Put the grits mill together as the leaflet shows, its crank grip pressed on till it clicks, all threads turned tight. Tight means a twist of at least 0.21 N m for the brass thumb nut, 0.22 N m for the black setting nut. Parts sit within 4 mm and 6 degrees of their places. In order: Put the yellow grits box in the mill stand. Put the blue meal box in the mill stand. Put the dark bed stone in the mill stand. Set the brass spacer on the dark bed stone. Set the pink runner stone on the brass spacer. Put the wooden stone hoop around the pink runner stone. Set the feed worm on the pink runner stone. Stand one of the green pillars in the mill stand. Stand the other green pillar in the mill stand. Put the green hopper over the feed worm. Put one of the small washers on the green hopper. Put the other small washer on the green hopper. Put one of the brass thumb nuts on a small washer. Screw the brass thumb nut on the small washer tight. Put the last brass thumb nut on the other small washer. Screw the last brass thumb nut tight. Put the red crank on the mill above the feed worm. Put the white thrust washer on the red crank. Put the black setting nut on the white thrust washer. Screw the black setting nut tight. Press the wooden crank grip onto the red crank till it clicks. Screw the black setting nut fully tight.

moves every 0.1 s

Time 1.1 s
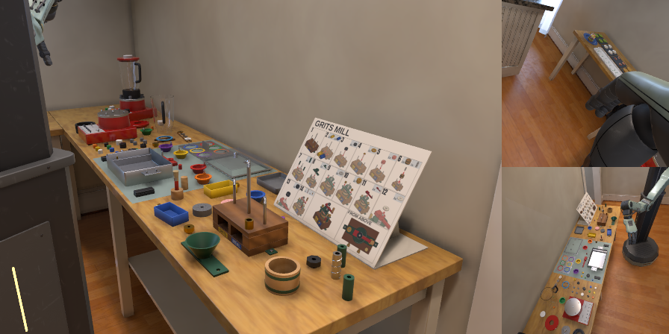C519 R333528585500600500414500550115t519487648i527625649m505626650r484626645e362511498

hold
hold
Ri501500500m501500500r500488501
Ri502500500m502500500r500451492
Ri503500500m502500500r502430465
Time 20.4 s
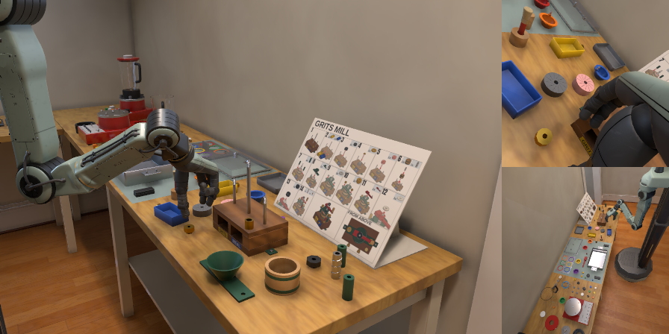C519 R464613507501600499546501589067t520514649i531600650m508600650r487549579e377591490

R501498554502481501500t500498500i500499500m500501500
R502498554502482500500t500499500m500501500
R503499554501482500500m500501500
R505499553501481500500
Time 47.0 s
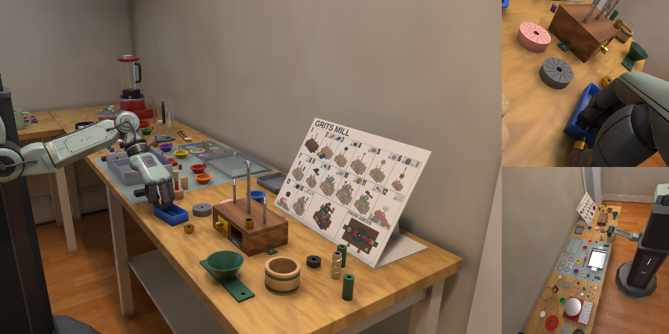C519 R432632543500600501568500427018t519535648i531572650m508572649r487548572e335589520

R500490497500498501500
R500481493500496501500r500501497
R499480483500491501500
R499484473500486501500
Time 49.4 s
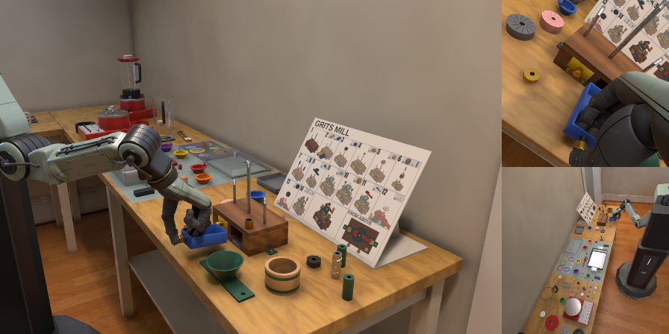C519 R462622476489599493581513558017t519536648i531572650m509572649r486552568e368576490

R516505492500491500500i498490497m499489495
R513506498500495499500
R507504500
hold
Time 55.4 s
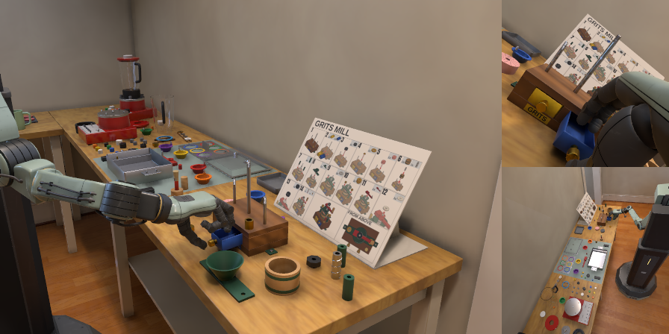C519 R477623483541587527573451547050t519522649i531591650m508591650r487548579e360580489

R498498499508500487500
R504498503506500491500
R512499507504501494500
R519500512
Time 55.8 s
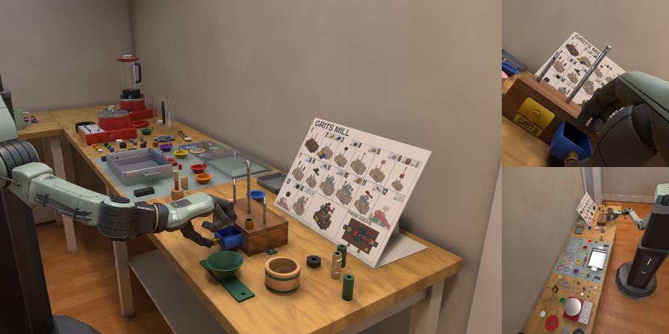C519 R481622485552579533567438542050t519522649i531591650m508591650r487548579e359580489

R521500513
R519500512
R515500509
R510500508
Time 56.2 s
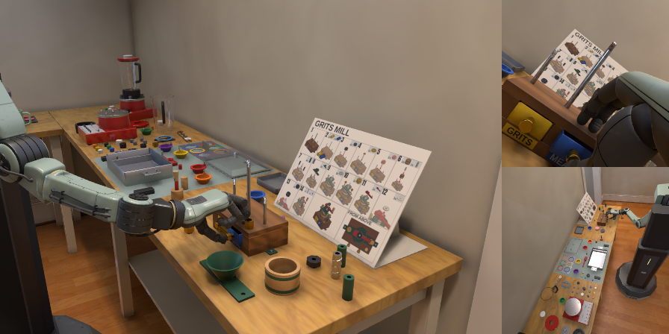C519 R489622490552579533567439542050t519522649i531591650m508591650r487548579e365577489

R507499505
R504500503
hold
hold
hold
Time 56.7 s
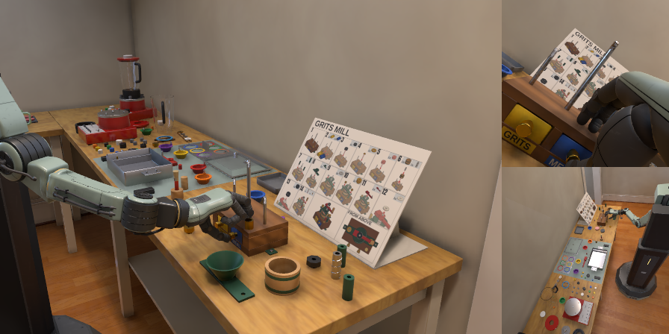C519 R490622491552579533567439542050t519522649i531591650m508591650r487548579e367576489

R491495495
R483490491
R476486495501502503500
R474485502502505506500
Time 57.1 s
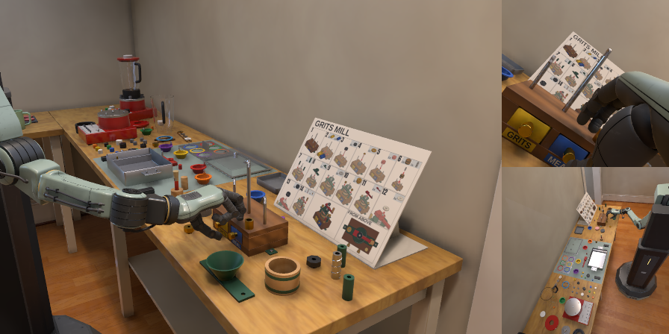C519 R484619489551580533568440541050t519522649i531591650m508591650r487548579e360580491

R478488514503508509500t500496500i500504500m500504500
R485491526504511511500t500493500i500507500m500507500
R488493532504512512500t500490500i500510500m500510500
R488494533505512512500i500507500
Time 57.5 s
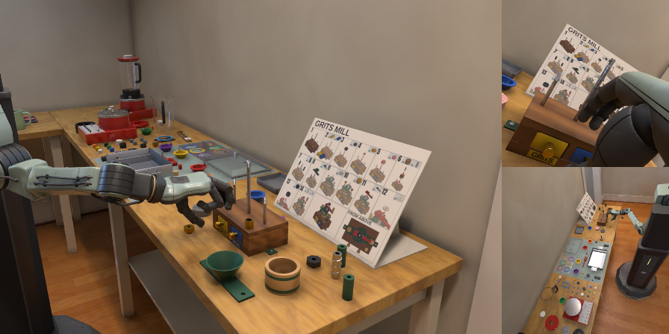C519 R475615498542586530582450527064t519515649i531598650m508598650r487548580e348586500

R488495533505512511500
R488496533505512512500
R489498533505513512500
R489500532504513512500
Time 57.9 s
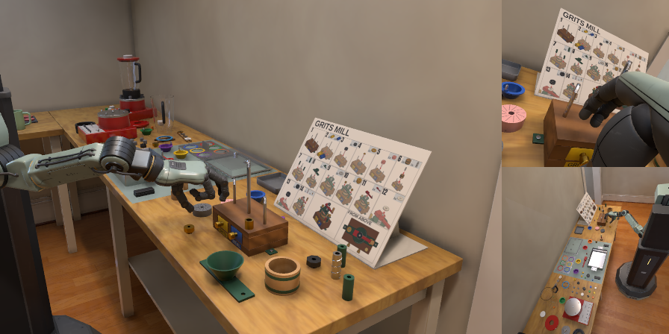C519 R469613512532590529593465507071t519511649i531601650m508601650r487548580e341588506

R488502532504512512500
R489502531505512512500
R489504531505512512500
R489505531504512512500
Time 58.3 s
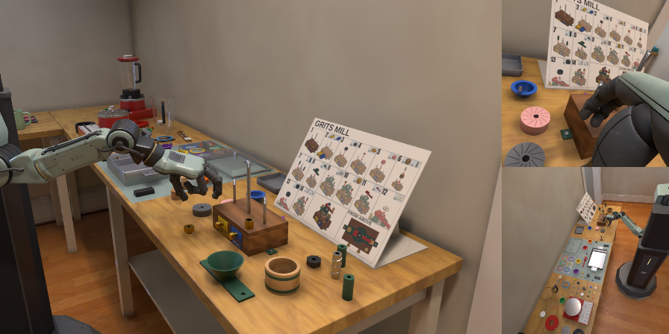C519 R464614526520593530598483487071t519511649i531601650m508601650r487548580e339589510

R490505528504510511500
R492504523504509509500
R494503518503507507500
R495502513502504505500
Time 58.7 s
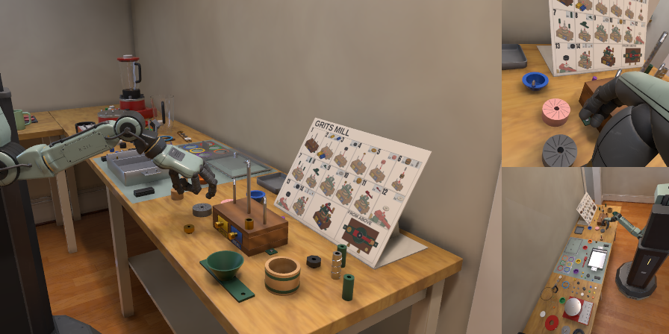C519 R459616537512594532596497473071t519511649i531601650m508601650r487548580e340588513

R497501507501502503500
hold
R500500501
hold
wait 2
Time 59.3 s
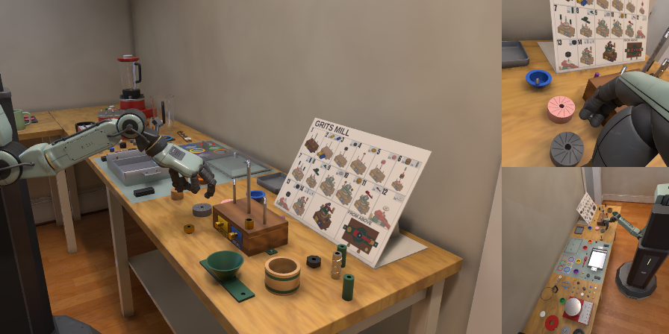C519 R459617539510594533596500471071t519511649i531601650m508601650r487548580e341588514

R503507501
R507515503
R509521505
R509523506500501500500
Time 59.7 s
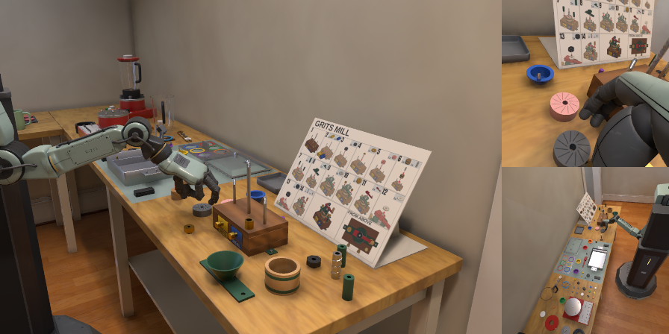C519 R462624540510594533596500471071t519511649i531601650m508601650r487548580e342588514

R508521504
R505517502
R502514501
R501512501
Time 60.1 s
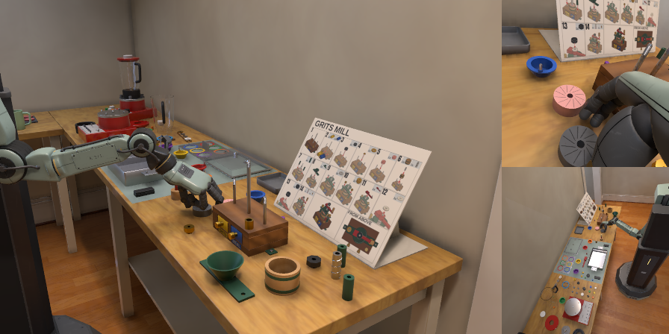C519 R464631541510594533596500470071t519511649i531601650m508601650r487548580e343588515

R500507500
hold
hold
Rt500504500i500499499m499498500
Rt500507500i500496499m499495500
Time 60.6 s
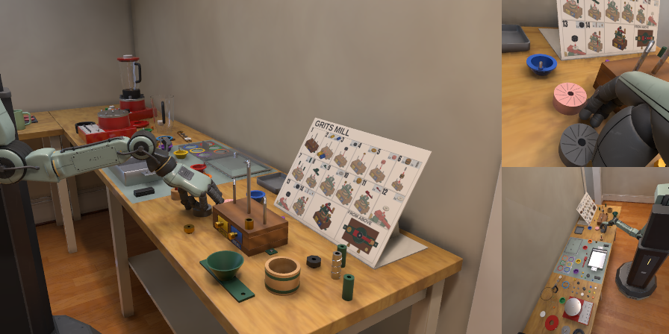C519 R464632541510594532596500470070t519512649i531601650m509601649r487548580e343588515

Ri500495500
Rt500505500i500495500m500495500
Rt500504500i500495500m500495500
R500501500t500498500i500495500
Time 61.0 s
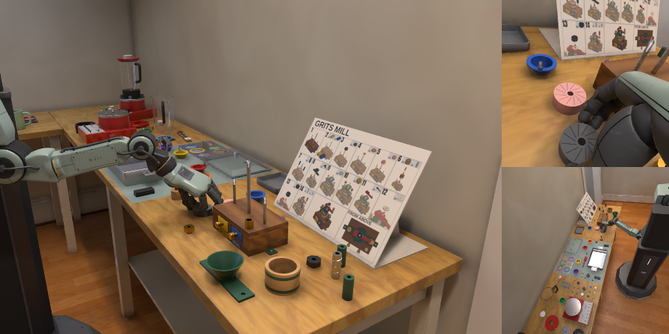C519 R464632541510594532595500470058t519518649i531595650m508596649r487548580e343588515

Ri500495500m500496500
Ri500496500m500496500
Ri500496500m500496500
Ri500501500m500496500
Rm500496500
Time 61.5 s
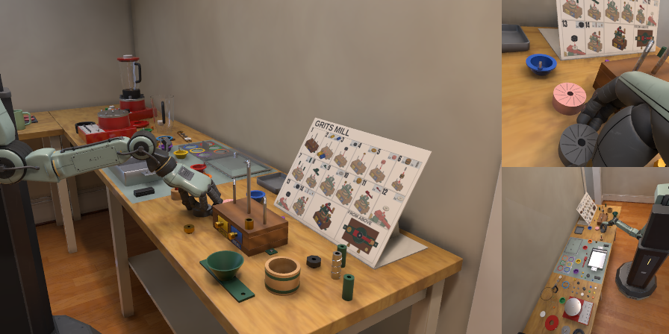C519 R464632541510594532595500470056t519515649i531589650m508592649r487548580e343588515

Rm500496500
Rm500496500
Rm500496500
Rm500496500
Rt500504500i500499500m499500500
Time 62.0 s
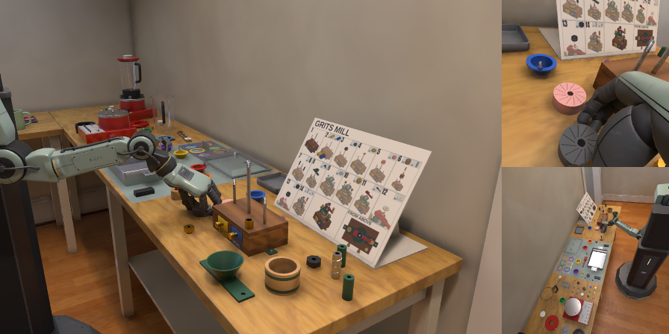C519 R464632541510594532595500470055t519515649i531591650m509587649r487548580e343588515

Rt501508500i499497500m499499500r500501498
Rt501513499i499495500m499497499r500500496
Rt501512499i499495500m500495499
Rt500513498i500494499m500492498r500500496
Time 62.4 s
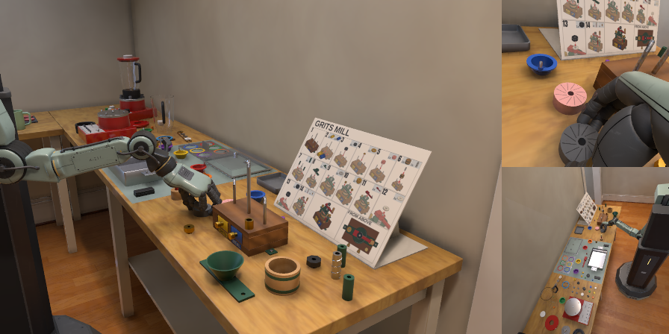C519 R464632541510594532596500470050t520519649i530589650m508588649r487548576e343588515

Ri500493499r500500497
R500501500m500491498r500500497
Rr500501497
R500499500
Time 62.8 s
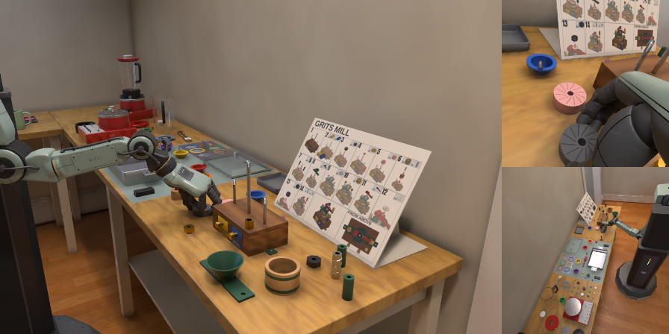C519 R464632541510594532595500470049t519519648i531588650m509587649r487549572e343588515

R501489499501501501500i499495499r500501497
R502476498501502500500
R507463494500507500500t501514498r500501498
R511456489500512500500
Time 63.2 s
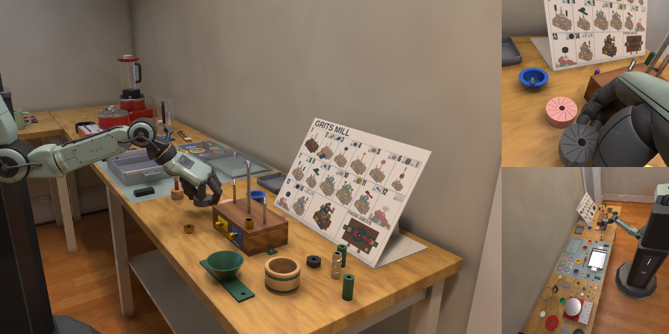C519 R466621539512594532593500463049t519519648i531588650m509587649r487550569e345587515

R514451486500514500500m499493498r499501498
R516450485500516500500
R516450484500517500500
R516451484499516500500
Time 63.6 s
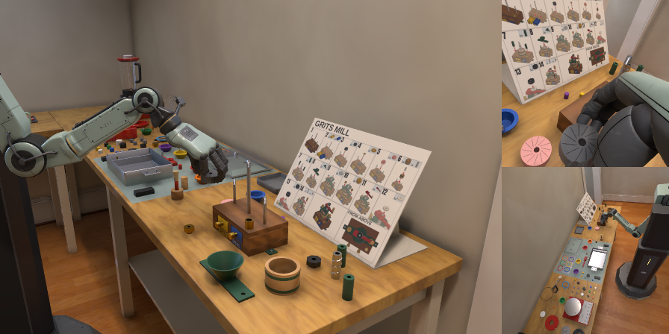C519 R472600532520594529581500442049t519519648i531588650m508587649r486551567e355584517

R516451485499516500500
R517451485500517500500
R520455481500517501500
R524462476500518501500
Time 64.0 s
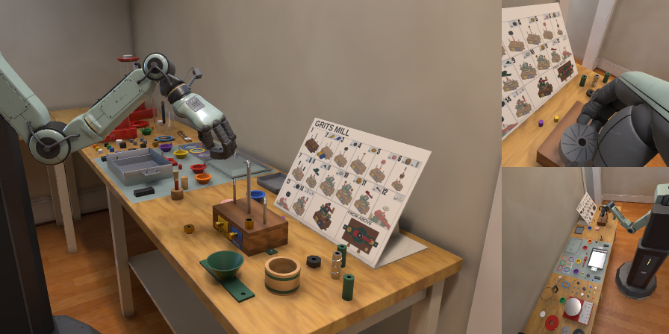C519 R481580524526594523564501423049t519519648i531588650m508587649r486551567e371576520

R529474471499518500500
R532485468499517500500
R531493469500514500500
R526498474500512499500
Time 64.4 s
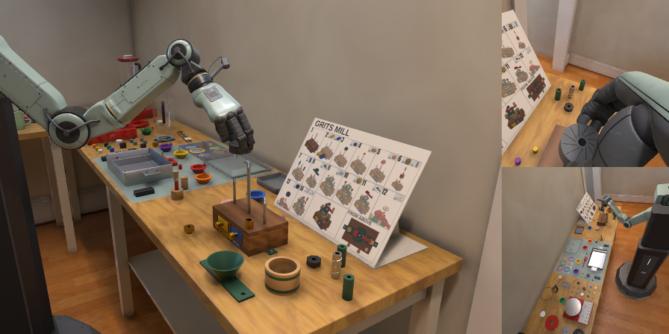C519 R495574511530594516544501410049t519519648i531588650m508587649r486551567e385566519

R517505482499508499500
R510508490499504500500
R504506496
R501502499500501499500
